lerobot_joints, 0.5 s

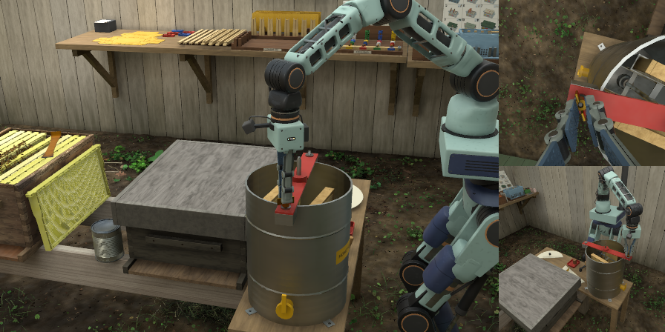R joints -29 49 26 70 -21 65 -152, 468 427 406, -1 1 -100, 46 -89 -1, 13. Torso joints 374. Base. Camera 232 1605 1000, 24 -88 -40, -97 -25 -2
{"j1.pos": -29.4, "j2.pos": 48.9, "j3.pos": 26.1, "j4.pos": 70.3, "j5.pos": -20.6, "j6.pos": 65.5, "j7.pos": -151.5, "grip.pos": 9, "t1.pos": 373.7, "forward.pos": 0.0, "left.pos": 0.0, "turn_left.pos": 0.0}

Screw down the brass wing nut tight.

{"j1.pos": -29.7, "j2.pos": 48.7, "j3.pos": 25.6, "j4.pos": 70.4, "j5.pos": -20.2, "j6.pos": 65.3, "j7.pos": -149.7, "grip.pos": 0, "t1.pos": 373.7, "forward.pos": 0.0, "left.pos": 0.0, "turn_left.pos": 0.0}
